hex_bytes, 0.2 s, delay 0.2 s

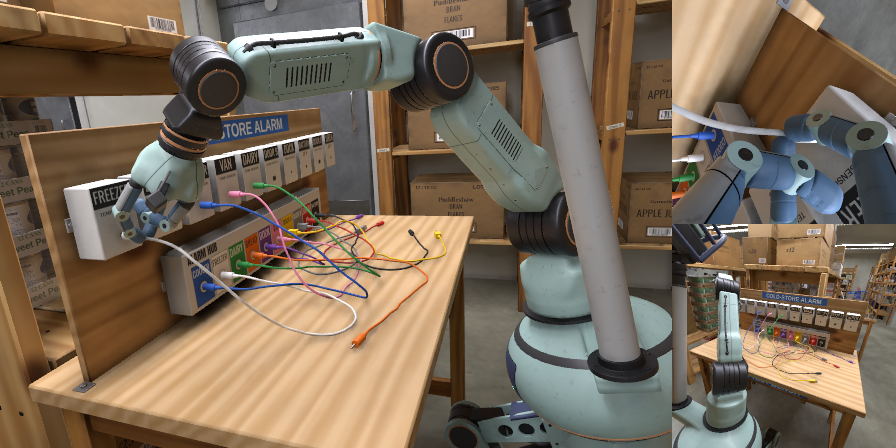R -286 158 609, -54 82 20, -77 -58 28, 15, tips 0 28 102, 8 4 141, -9 4 141. Base. Camera 371, -2 26 97, 100 8 0

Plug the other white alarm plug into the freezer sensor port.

7FB86881E800800800FFF800800800800800800800800800800800800
